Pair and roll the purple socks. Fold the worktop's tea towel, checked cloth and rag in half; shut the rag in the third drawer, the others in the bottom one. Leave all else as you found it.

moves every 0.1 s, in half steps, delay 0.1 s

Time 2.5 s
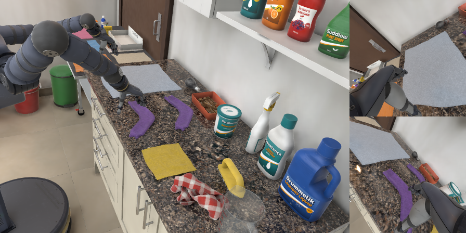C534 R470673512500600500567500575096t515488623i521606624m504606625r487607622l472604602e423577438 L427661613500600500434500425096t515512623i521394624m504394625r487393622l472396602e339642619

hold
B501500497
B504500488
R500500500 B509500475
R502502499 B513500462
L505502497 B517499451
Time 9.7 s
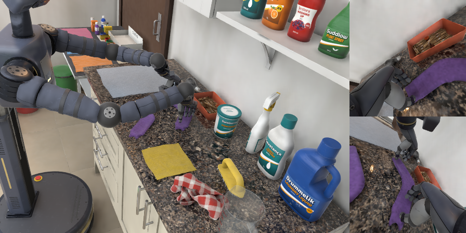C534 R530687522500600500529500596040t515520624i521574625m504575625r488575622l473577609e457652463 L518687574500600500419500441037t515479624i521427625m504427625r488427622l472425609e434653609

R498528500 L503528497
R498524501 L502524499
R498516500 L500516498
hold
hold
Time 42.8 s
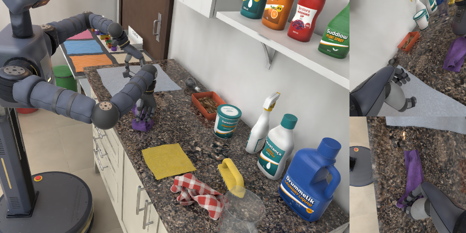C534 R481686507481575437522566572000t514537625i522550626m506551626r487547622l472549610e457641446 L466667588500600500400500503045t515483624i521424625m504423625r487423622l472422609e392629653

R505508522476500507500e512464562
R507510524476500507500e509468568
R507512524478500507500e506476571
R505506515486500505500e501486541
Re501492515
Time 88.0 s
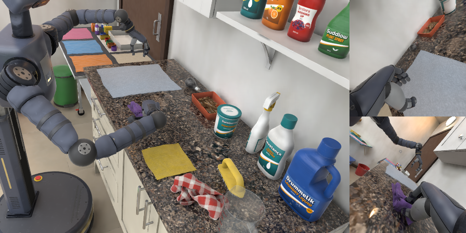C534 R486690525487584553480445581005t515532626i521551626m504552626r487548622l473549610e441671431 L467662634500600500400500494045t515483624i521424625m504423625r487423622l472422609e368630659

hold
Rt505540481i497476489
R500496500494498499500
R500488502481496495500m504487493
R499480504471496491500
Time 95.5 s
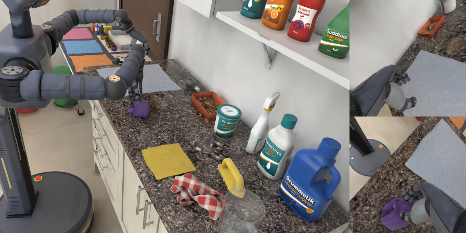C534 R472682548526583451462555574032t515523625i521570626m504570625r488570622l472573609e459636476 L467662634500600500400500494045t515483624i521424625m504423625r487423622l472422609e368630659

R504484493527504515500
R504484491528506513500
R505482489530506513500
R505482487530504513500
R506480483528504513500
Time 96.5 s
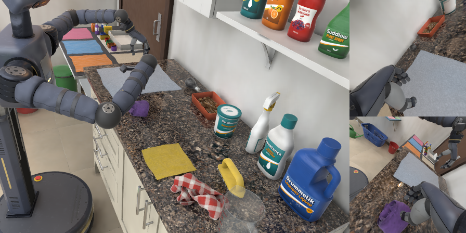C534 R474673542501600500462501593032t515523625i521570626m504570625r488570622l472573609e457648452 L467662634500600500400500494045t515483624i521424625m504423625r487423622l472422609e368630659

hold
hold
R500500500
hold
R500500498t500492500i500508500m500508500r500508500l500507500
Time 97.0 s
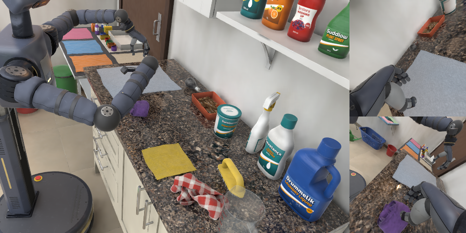C534 R474673542500600500462500593032t515523625i521570626m504570625r488570622l472573609e457648452 L467662634500600500400500494045t515483624i521424625m504423625r487423622l472422609e368630659

R500500498t500484500i500516500m500516500r500516500l500516500
R500502498t500477500i500523500m500521501r500518501l500522498
R501502496t501476500i500526499m500522501r500521500l500522494
R503502495t501480499m500522500r500520500l500516493
R503502495t500486498m500515499l500510495
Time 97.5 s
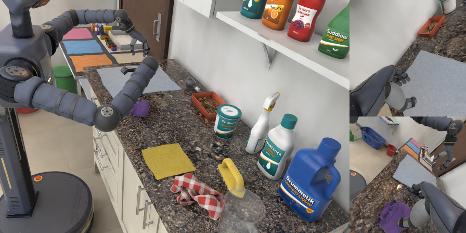C534 R475673541500600500462500593076t515501625i521593626m504591626r488590623l472595607e457648451 L467662634500600500400500494045t515483624i521424625m504423625r487423622l472422609e368630659

R501504496500498500500i500505499r500509499
R500504498r500505499
R500504498
R501504496
R501506496
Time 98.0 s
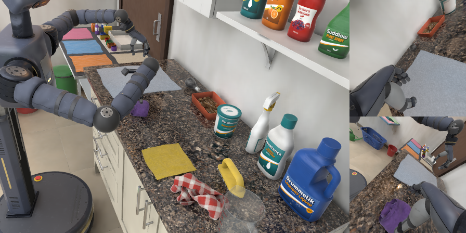C534 R475674541500600500461500592096t515488623i521606624m504606625r488607621l472605602e456649451 L467662634500600500400500494045t515483624i521424625m504423625r487423622l472422609e368630659

R501506496
R500508498
R502508499
R502508499
R500506498
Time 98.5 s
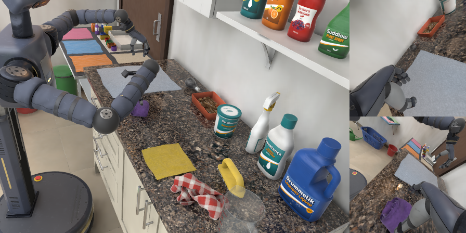C534 R476676540500600500461500592096t515487623i521606624m504606625r488607621l472605602e456650450 L467662634500600500400500494045t515483624i521424625m504423625r487423622l472422609e368630659

R500508498
R500508498500498500500
R500510498
R500510498
R500510498
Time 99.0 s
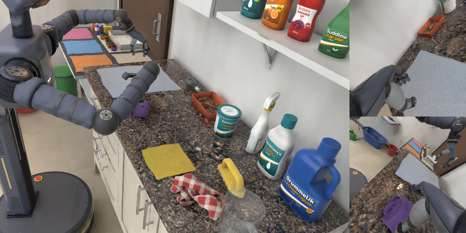C534 R476678539500600500460500592096t515487623i521606624m504606625r488607621l472605602e456651450 L467662634500600500400500494045t515483624i521424625m504423625r487423622l472422609e368630659

R500510500
R498512500
R498516500
R500520500
R500522500e499504498
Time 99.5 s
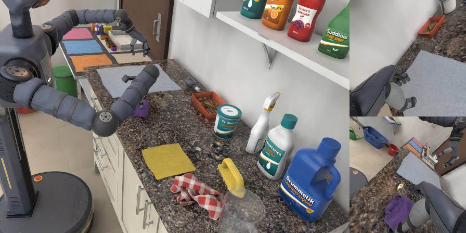C534 R476682539500600500460500592096t515487623i521606624m504606625r488607621l472605602e455653450 L467662634500600500400500494045t515483624i521424625m504423625r487423622l472422609e368630659

R500526500
R500530500
R500534500
R500532500
R500526500
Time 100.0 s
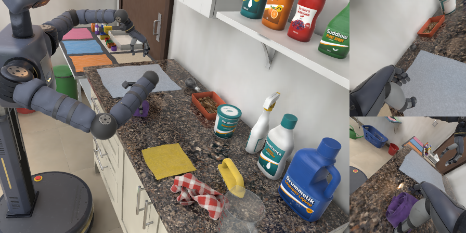C534 R476690539500600500460500592096t515487623i521606624m504606625r488607621l472605602e454656449 L467662634500600500400500494045t515483624i521424625m504423625r487423622l472422609e368630659

hold
hold
hold
hold
Rt500509502i500496501m500496500r500495500l500497502
Rt500517502i500489501m500488500r500488500l500491505
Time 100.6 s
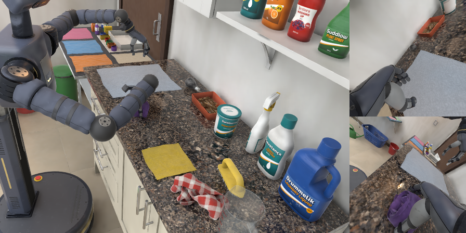C534 R476692539500600500460500592096t515488623i521606624m504606625r488607621l472605602e454657449 L467662634500600500400500494045t515483624i521424625m504423625r487423622l472422609e368630659

Rt500516501i500486501m500488500r500488500
Rt500512500i500488500m500488500r500488500l500491504
Rt500509500i500489500m500488500r500488500l501490503
Rt500505500i500489500m500488500r500488500l500490502
Rt500506500i500495500m500489500r500490500l500491501
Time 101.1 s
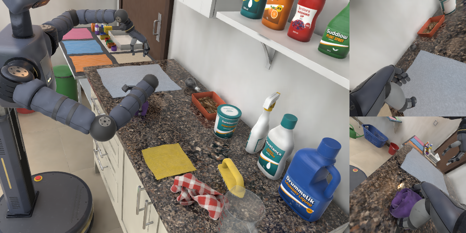C534 R476692539500600500460500592065t515507625i521587626m504588625r488588621l473590609e454657449 L467662634500600500400500494045t515483624i521424625m504423625r487423622l472422609e368630659

Ri500495500m500495500r500495500l500494500
Ri500497500m500497500r500497500
Rt500503500
Rt500506500i500497500m500497500r500494500l500495500
Rt501519498i500491499m500494499r500494500l500494500
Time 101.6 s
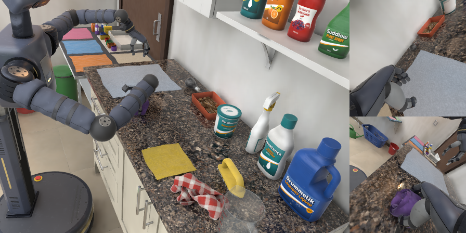C534 R476692539500600500460500592053t515512625i521580626m504580625r488580621l473582609e454657449 L467662634500600500400500494045t515483624i521424625m504423625r487423622l472422609e368630659

Rt502528494i499485498m500490498r500494500l500494500
Rt501520496i500488498r500494500l500494500
Rt500507498i500493499m500492499r500492500l500493500
Rt499497501m500495500r500492500l500492500
Rt499494502i500499501m500497501r500494500l500494500
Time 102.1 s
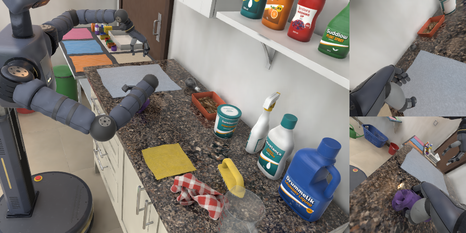C534 R476692539500600500460500592019t516534621i521567624m504569624r488569622l472572609e454657449 L467662634500600500400500494045t515483624i521424625m504423625r487423622l472422609e368630659

Rt499495502i500500501r500496500l500496500
Rt500496502m500499501r500497500l500497500
Rm500498500r500497500l500497500
Ri500499500m500498500r500497500l500497500
Rm500498500
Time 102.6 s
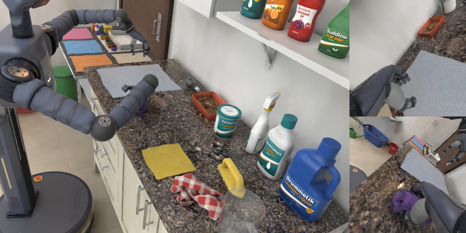C534 R476692539500600500460500592025t515527624i521567625m504566625r488562622l472564609e454657449 L467662634500600500400500494045t515483624i521424625m504423625r487423622l472422609e368630659

Rr500498500l500498500
hold
Rm500499500
Rt500499500r500499500
R503500503500510500500
R511500507500522500500
R514498510500530500500
R516498512500530500500
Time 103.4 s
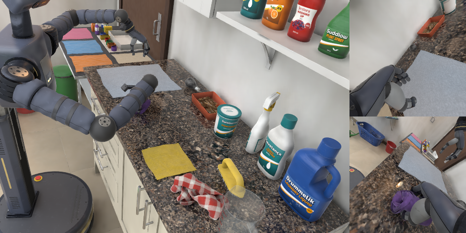C534 R477692540500600500470500595025t515526624i521567625m504565625r488560622l472563609e454657448 L467662634500600500400500494045t515483624i521424625m504423625r487423622l472422609e368630659

R517498514500528500500
R519498517500528500500
R519498517500528500500
R521500517500526500500
R521500517500526500500
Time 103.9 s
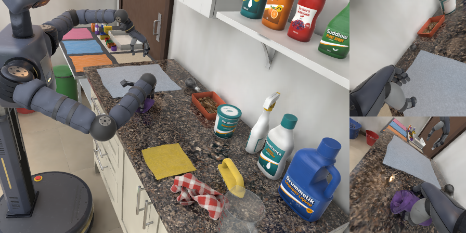C534 R482692544500600500496500600025t515526624i521567625m504565625r488560622l472563609e454657450 L467662634500600500400500494045t515483624i521424625m504423625r487423622l472422609e368630659

R523500518500524498500e504490509
R525498518500524498500
R524500520500524500500
R526500522500522500500
R527500523500522500500
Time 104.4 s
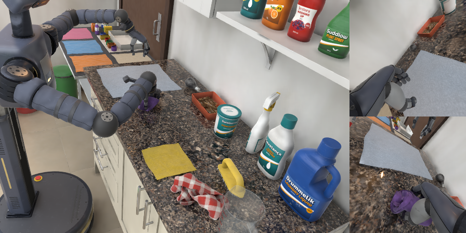C534 R488692550500600500519500598025t515525624i521567625m504565625r488560622l472563609e455655454 L467662634500600500400500494045t515483624i521424625m504423625r487423622l472422609e368630659

R529498523500522500500
R529500525502522499500
R529500525500520498500
R531500526500520500500
R534500531500520500500
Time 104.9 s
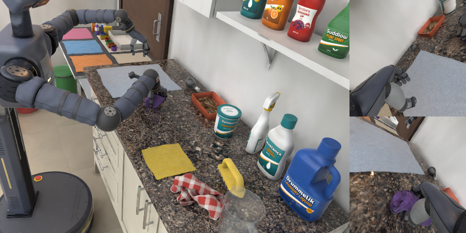C534 R496692556500600500538500593025t515525624i521567625m504565625r488560622l472563609e456653463 L467662634500600500400500494045t515483624i521424625m504423625r487423622l472422609e368630659

R536500531500520498500
R536500531500518498500
R536500531500518500500
R538500531500518500500
R541500534500518498500
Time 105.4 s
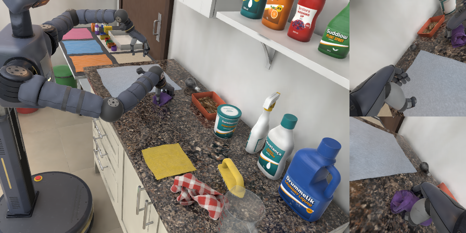C534 R506692565499600500554500584025t515525624i521567625m504565625r488560622l472563609e456651475 L467662634500600500400500494045t515483624i521424625m504423625r487423622l472422609e368630659

R543500537500518498500e496472561
R541500536500516500500e493464564
R527498523500510500500e494474544
R510500509500504498500
hold
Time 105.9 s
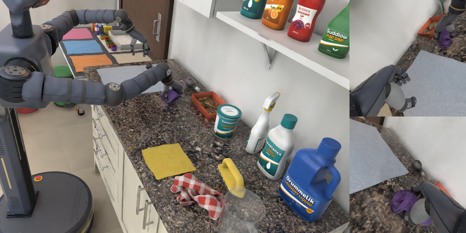C534 R515692573499600500564500577025t515525624i521567625m504565625r488560622l472563609e455645488 L467662634500600500400500494045t515483624i521424625m504423625r487423622l472422609e368630659

hold
hold
hold
hold
Rt500497501i500503501m500504501r500505501l500504501
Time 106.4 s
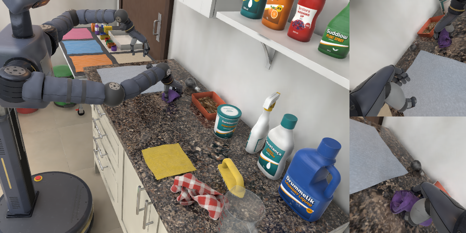C534 R516692573500600500564500577025t515525624i521567625m504565625r488560622l472563609e455645488 L467662634500600500400500494045t515483624i521424625m504423625r487423622l472422609e368630659

Rt499487501i500514501m500515501r499516502l499514502
Rt500478500i500524500m500519501r500530500l499528500
Rt500478500i500523500m500522500r500524500l500524498
Rt500485499i500514499m500516499l500517496
Rm500510499r500508499l502507497
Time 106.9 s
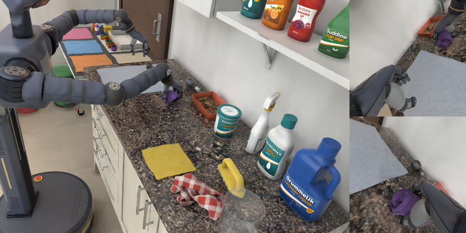C534 R516692573500600500564500577070t515504625i521591626m504587626r487588623l471589609e455645488 L467662634500600500400500494045t515483624i521424625m504423625r487423622l472422609e368630659

hold
Rl500505498
hold
hold
R500496500
R500474500e504476499
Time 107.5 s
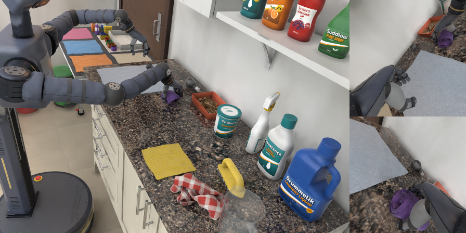C534 R516692573500600500564500577078t515500624i521593625m504593625r487593622l473592608e455645488 L467662634500600500400500494045t515483624i521424625m504423625r487423622l472422609e368630659

R500452500e507454496
R500444500e507448496
R498448500e503460495
R495452505
R489458510503500497500
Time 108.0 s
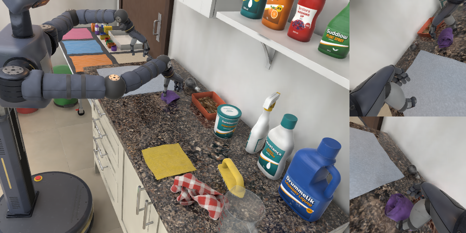C534 R515680573501600500564500577078t515500624i521593625m504593625r487594622l473592608e456634487 L467662634500600500400500494045t515483624i521424625m504423625r487423622l472422609e368630659

R477462519508502494500
R470462524510504492500
R461466534512504491500
R461472536512504491500
R474484525508502494500
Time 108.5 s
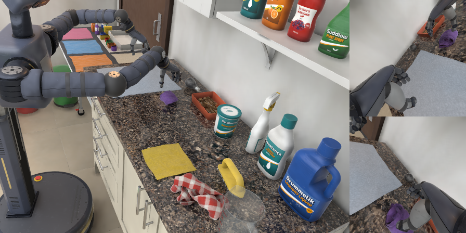C534 R509671579506600507566490575078t515500624i521593625m504593625r487594622l473592608e457632484 L467662634500600500400500494045t515483624i521424625m504423625r487423622l472422609e368630659

hold
hold
R500500498
hold
hold
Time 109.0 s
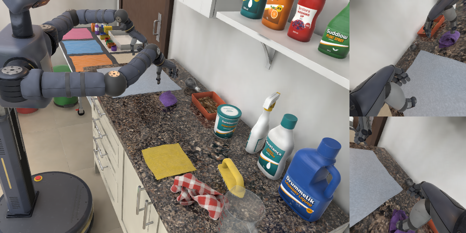C534 R506669582509599510566486574078t515500624i521593625m504593625r487594622l473592608e457631484 L467662634500600500400500494045t515483624i521424625m504423625r487423622l472422609e368630659

R517508488495498505500
R535518473489496510500
R540522468488496509500
R535524471490496508500
R525524479492498506500
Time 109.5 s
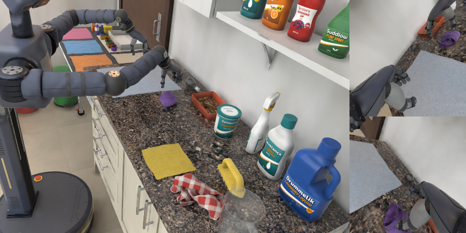C534 R513673576503600503565495576078t515500624i521593625m504593625r487594622l473592608e457632486 L467662634500600500400500494045t515483624i521424625m504423625r487423622l472422609e368630659

R516526485495500505500
R509530490
R504534493
R499536494
R497538495e502512492
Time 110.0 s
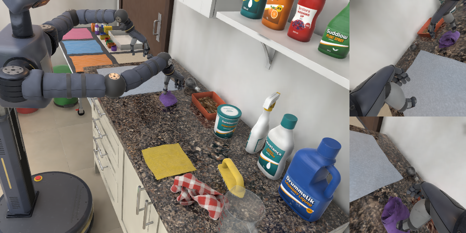C534 R516681573500600500564499577078t515500624i521593625m504593625r487594622l473592608e456636488 L467662634500600500400500494045t515483624i521424625m504423625r487423622l472422609e368630659

R495530495
R493522494
R493512494
R492504490
R491496488
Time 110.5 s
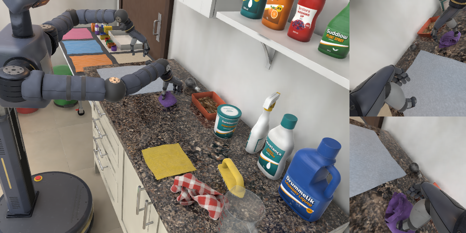C534 R514687572500600501564499577078t515500624i521593625m504593625r487594622l473592608e457639484 L467662634500600500400500494045t515483624i521424625m504423625r487423622l472422609e368630659

R487494485
R486494482
R486494480
R484494480
R482494479
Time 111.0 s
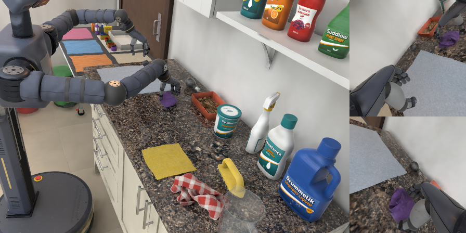C534 R510686567501600501564499577078t515500624i521593625m504593625r487594622l473592608e458638476 L467662634500600500400500494045t515483624i521424625m504423625r487423622l472422609e368630659

R483496477
R483498477
R480498479
R481500477
R479500475
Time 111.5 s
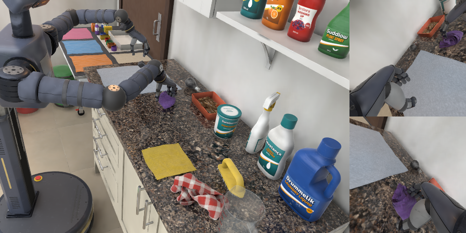C534 R506685562501600501564499577079t515500624i521593625m504593625r487594622l473592608e459638469 L467662634500600500400500494045t515483624i521424625m504423625r487423622l472422609e368630659

R478500472
R478500472
R479500475
R482500481
R487500487
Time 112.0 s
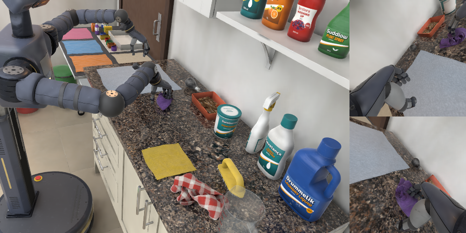C534 R500685554501600501564499577079t515500624i521593625m504593625r487594622l473592608e459638459 L467662634500600500400500494045t515483624i521424625m504423625r487423622l472422609e368630659

R494498492
R500492502e501486502
R503480513e503484515
R507468524e502482525
R513460534
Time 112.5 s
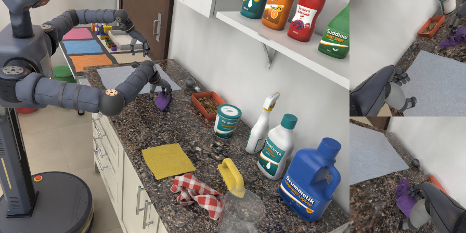C534 R500681556500600500564499577079t515500624i521593625m504593625r487594622l473592608e459636460 L467662634500600500400500495045t515483624i521424625m504423625r487423622l472422609e368630659

R514458536
R509472523
hold
R500500500
hold
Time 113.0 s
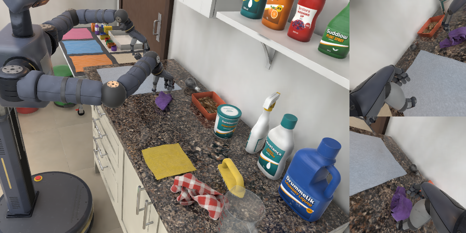C534 R502675561500600500564500577079t515500624i521593625m504593625r487594622l473592608e459633466 L467662634500600500400500494045t515483624i521424625m504423625r487423622l472422609e368630659

hold
hold
R507500512500496500500t500508500i500492500m500492500r500493500l500491501
R515500524t500513500i500487500m500488500r500489500l500487501
R518500529500496500500i500487500m500488500r500489500
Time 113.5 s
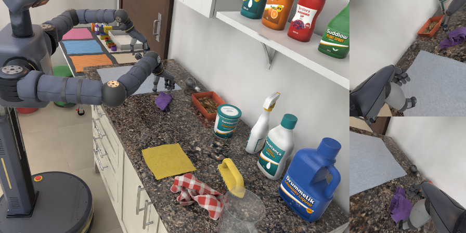C534 R503676563500600500563500578071t515503624i521589625m504590625r487590622l473588609e459633468 L467662634500600500400500494045t515483624i521424625m504423625r487423622l472422609e368630659

R518500529500496500500t500511500i500488500m500488500r500488500l500489500
R516500528500496500500t500511500i500488500m500488500r500488500l500495500
R514500526500496500500t500510500i500490500m500488500r500488500l500495500
R515500522500496500500t500509500i500495500m500495500r500494500l500496500
R513502522500496500500t500503500i500497500m500496500r500496500
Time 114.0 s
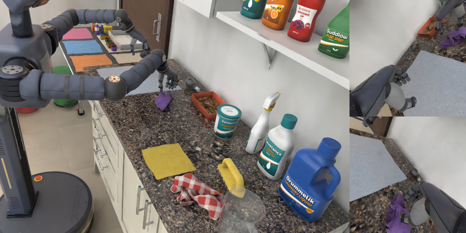C534 R508676571500600500560500580033t515522624i521570625m504570625r487571622l473573609e458633480 L467662634500600500400500494045t515483624i521424625m504423625r487423622l472422609e368630659

R511502521500496498500t500503500
R512502519500496498500i500498500
R510500517t501509498i500495499m500497499
R508502516500498500500t500501500i500500501m500501500
R509502514500498500500i500501500m500501500
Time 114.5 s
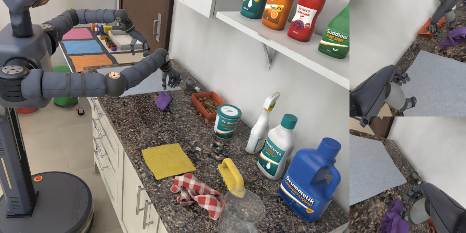C534 R511676575500600500558500582024t515528624i521566625m504567625r487569622l473571609e457634486 L467662634500600500400500494045t515483624i521424625m504423625r487423622l472422609e368630659

R507502512500498500500
R506502512
R506502510500498500500
R504502507
R505504505
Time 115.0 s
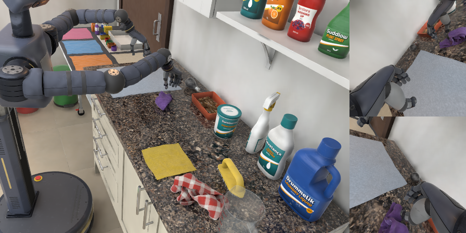C534 R513677579500600500556500583028t515525624i521568625m504569625r487569622l473571609e454634493 L467662634500600500400500494045t515483624i521424625m504423625r487423622l472422609e368630659

R503504503
R500506502
R500510500
R500518498
R499526498
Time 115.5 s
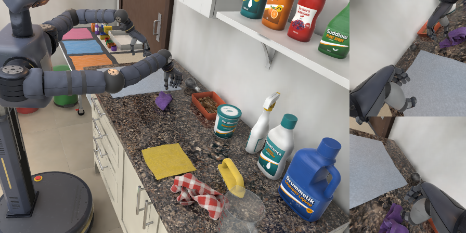C534 R513679579500600500556500583028t515525624i521568625m504569625r487569622l473571609e454635494 L467662634500600500400500494045t515483624i521424625m504423625r487423622l472422609e368630659

R499530496
R499530496
R499530498
R497526497
R499522498
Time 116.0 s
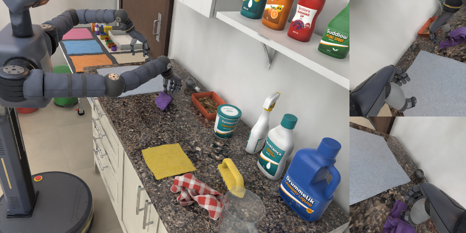C534 R513688579500600500556500583028t515525624i521568625m504569625r487569622l473571609e454640493 L467662634500600500400500494045t515483624i521424625m504423625r487423622l472422609e368630659

R499520498
R499520498
R499520498
R499518498e501502496
hold
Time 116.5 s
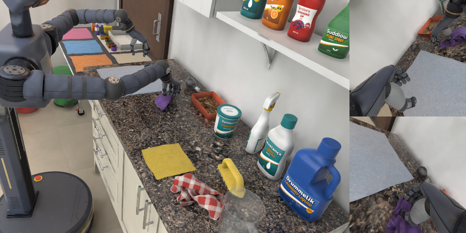C534 R512693578500600500556500583028t515526624i521568625m504569625r487569622l473571609e454642492 L467662634500600500400500494045t515483624i521424625m504423625r487423622l472422609e368630659

R500504498
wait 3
Rt500504500i500496500m500495500r500494500l500495500
hold
Ri500496500m500495500r500494500l500495500
Rt500504500i500496500m500495500r500494500l500495500
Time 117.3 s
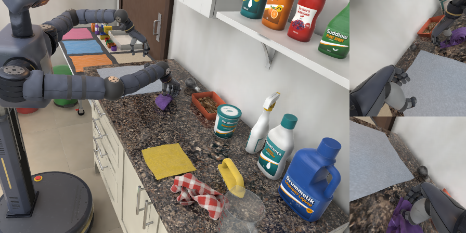C534 R512693578500600500556500583022t515528624i521565625m504565625r487564622l473567609e454642492 L466662634500600500400500494045t515483624i521424625m504423625r487423622l472422609e368630659

Rt500504500i500496500m500495500r500494500l500495500
Rt500504500i500496500m500495500r500494500l500495500
Rt500505500i500495500m500495500r500494500l500494500
Rt500505500i500495500m500495500r500494500l500494500
Rt500505500i500495500m500495500r500494499l500494500
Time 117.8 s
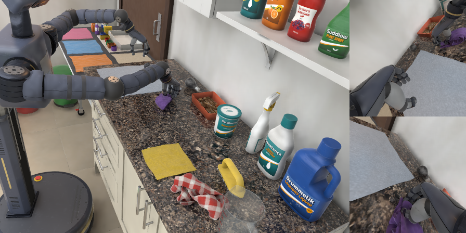C534 R512693578500600500556500583012t515532625i521559625m504558626r487556622l472559610e454642492 L466662634500600500400500495045t515483624i521424625m504423625r487423622l472422609e368630659

Rt500506500i500495500m500494500r500494499l500494500
Rt500506500i500495500m500494500r500494500l500494500
Rt500507500i500494500m500494500l500494500
Rt500504499i500494499m500494499
Rt500503499i500493499
